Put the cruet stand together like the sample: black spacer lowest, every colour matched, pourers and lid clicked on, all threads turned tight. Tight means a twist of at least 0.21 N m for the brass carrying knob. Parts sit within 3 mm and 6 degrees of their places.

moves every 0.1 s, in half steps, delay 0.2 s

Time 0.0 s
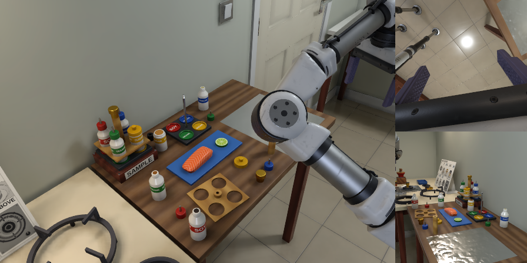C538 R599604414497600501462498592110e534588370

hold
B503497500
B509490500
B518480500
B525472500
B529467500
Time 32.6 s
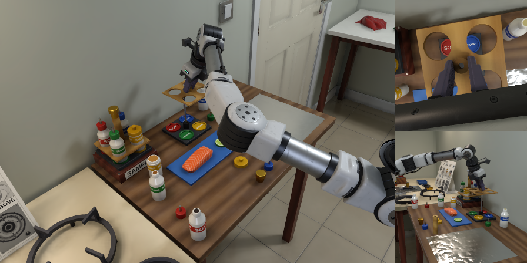C538 R485638489467590528563500578022e518605386

R488502499
R488500499
R490500501
R490502501
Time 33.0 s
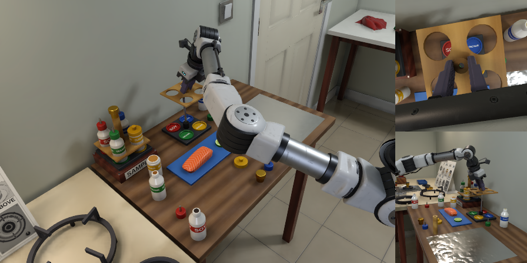C538 R482639488467590529564499577022e518606385

R492506498
R492508498
R496510498
R498510500
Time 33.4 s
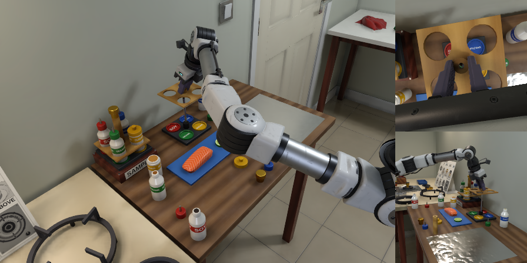C538 R480639488467590529564499577022e518606385

R500510500
R500510500e500498500
hold
hold
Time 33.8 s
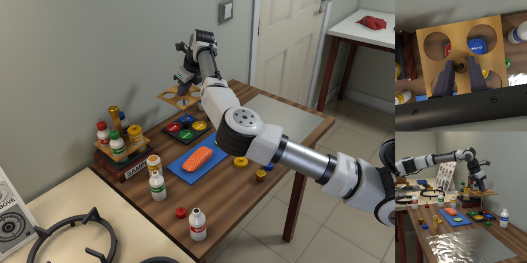C538 R479641488467590529564499577022e517608385

hold
R500514500
R500530500
R500552500
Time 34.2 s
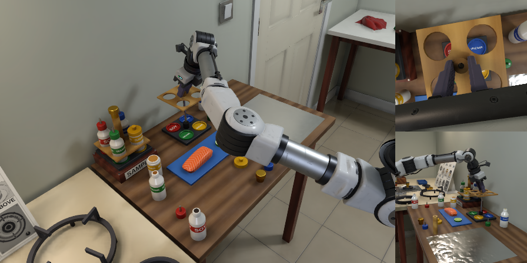C538 R479642488467590529564499577022e517607385

R502566500
R502574500e490530493
R500574500e492526494
R500572500
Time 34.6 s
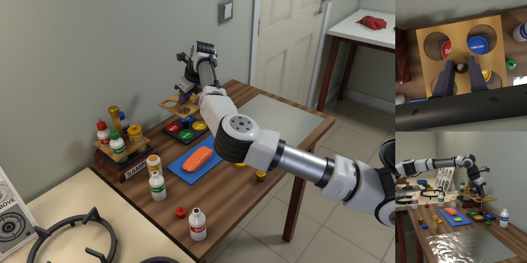C538 R479652488467590529563499577022e515612384

R500566500
R500550498
R502530500500502500512
hold
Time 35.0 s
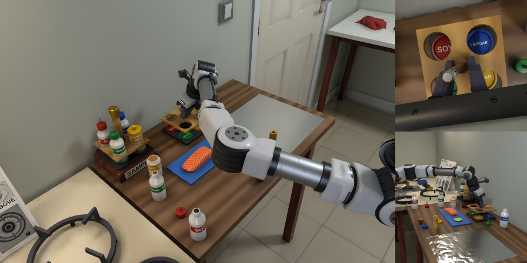C538 R479667488467590529563499577022e514619383

R500502500
hold
hold
hold
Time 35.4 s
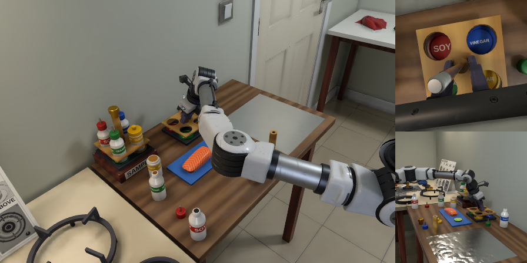C538 R479671488467590529564499577032e513621382

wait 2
R504492496
R512478491
R523456483e499470482
R539446476500502500508e498462470
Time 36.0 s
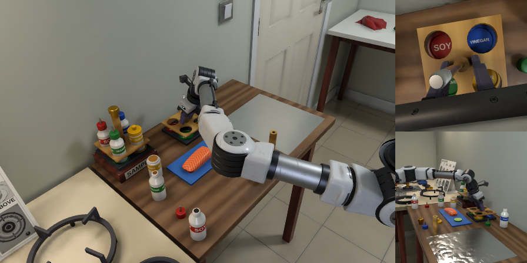C538 R480670488467590529564499577034e513621382

R562456464500508500500e495466454
R584474457500514498500e493476446
R593484452500516498500e493484444
R597488452500518500500e495486446
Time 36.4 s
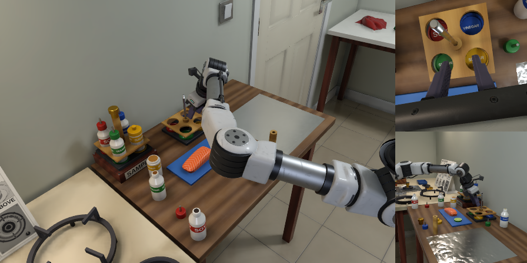C538 R491661481468590530567499574042e513614375

R599490452500518500500e499482452
R599490452498518498500
R599488452498518498500
R599488452500518498500
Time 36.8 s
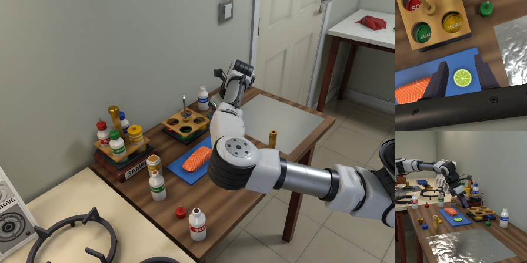C538 R511658471471589534576499565042e512610364

R599488452500518498500e504484470
R599488452500518500500
R601488452500518500500
R599490452500518498500e505488488
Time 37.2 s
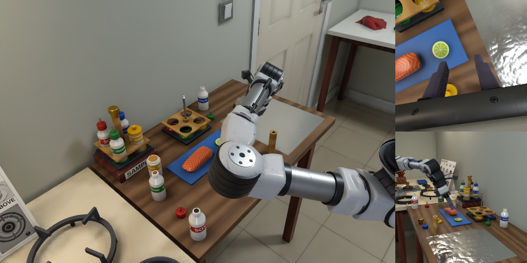C538 R532655461476590538584499555042e512608356

R594490456498516498500e506482496
R584490461498514498500
R562492470500512500500
R537496482500508500500
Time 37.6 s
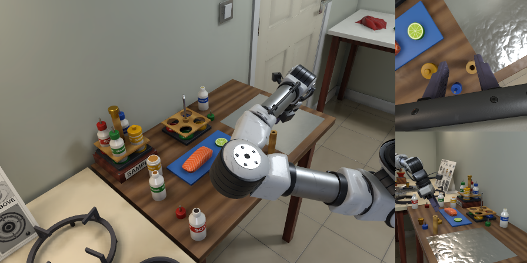C538 R553653451480590540590500544042e513604353

R518498493
hold
R502500500
hold
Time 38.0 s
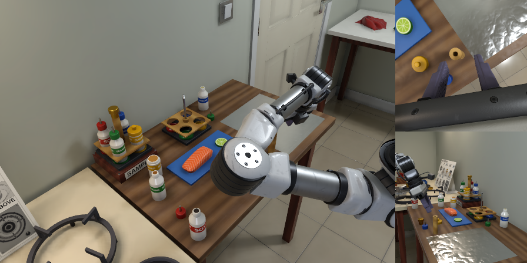C538 R560652447482590541592500540042e514603353

R498500500
R492508498
R488518499
R484534503
R483544511e494518500
R487550515e494518508
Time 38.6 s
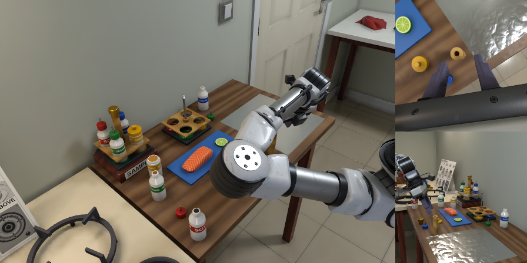C538 R558654447482590540592500540042e513605353

R491546519e493520514
R493538516e495516514
R495526512
R498514506
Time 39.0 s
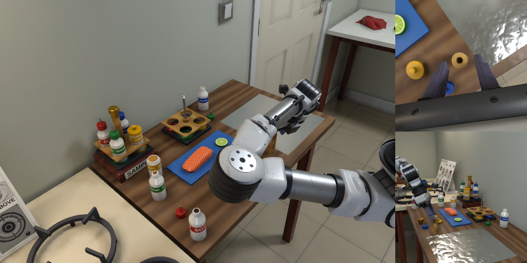C538 R556664450482590541592500540042e512609354

hold
hold
R500498500500500500473
hold
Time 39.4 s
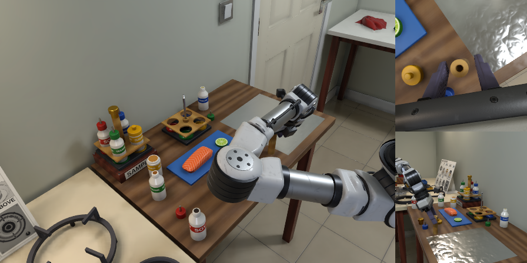C538 R555668452483590541592500540042e512611356

hold
hold
hold
hold
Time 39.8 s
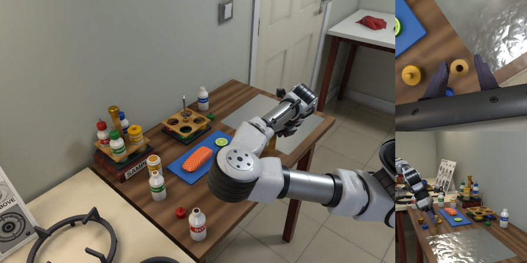C538 R555667452483590541592500540034e512610356

hold
hold
hold
R500500500500500500490
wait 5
R500488500
R494474502
R475458510500498500500
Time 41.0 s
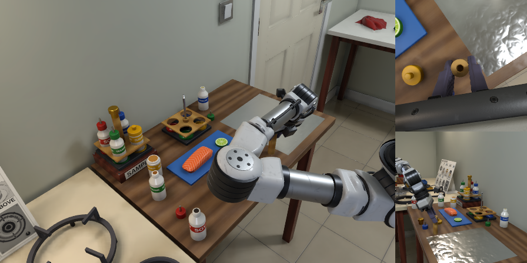C538 R555667452483590541592500540023e512610356

R455446521500494500500
R434446532500490500500
R418450539500490500500e504484502
R412450541500490500500e504484506
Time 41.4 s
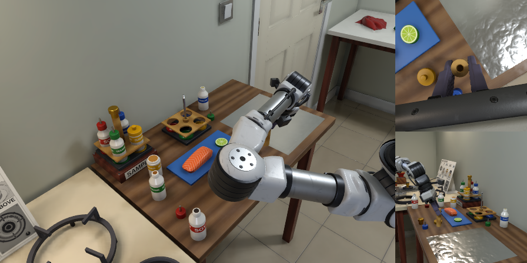C538 R548658455481590540591500542023e512608354

R412450541500488502500e505484514
R412450541500488502500e505486522
R412450541500488502500e503490524
R412450541502488500500e506488528
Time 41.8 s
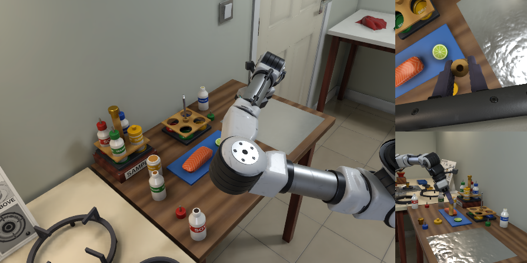C538 R530647464479590538587500550023e513605356

R412452539502488502500e506488532
R412452539500488502500e508486540
R412452541500488502500e511484545
R414452541500488502500e513486549
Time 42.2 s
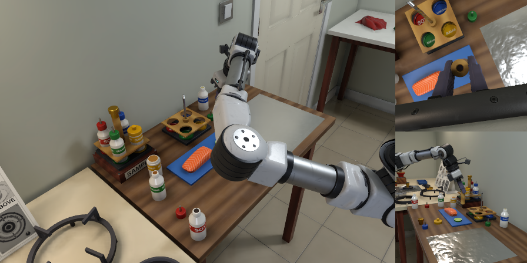C538 R511636472475590536582499557023e514603362

R416452539500488502500e515488553
R420460537500490502500e517488555
R428470532500490502500
R447486525502492502500
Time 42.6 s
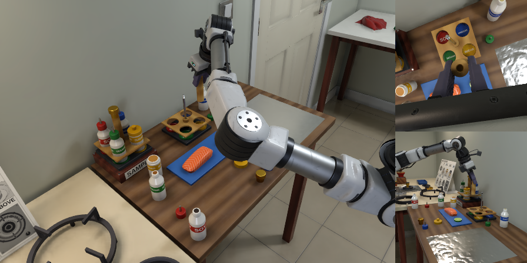C538 R493626481473590534577499564023e517600373

R469500516
R484504507500498502500
hold
hold
